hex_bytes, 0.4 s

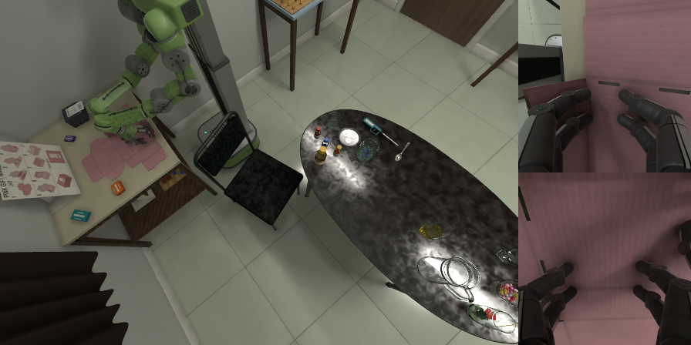R -972 1072 681, -8 99 -9, 66 -1 -75, 79, tips 19 -47 146, 18 47 146, -18 47 146, -18 -48 147. L -832 1067 654, 23 95 20, -72 30 -62, 34, tips 19 25 146, 18 -25 147, -18 -23 146, -18 26 146. Base. Camera 1092, -12 93 34, 99 13 0

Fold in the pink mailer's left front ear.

7FE7FB80080080080055A7F87F581080080080080080080080080080084984D76F72E7F0806B6980180F8078008008008007DF7FB800800800800800800
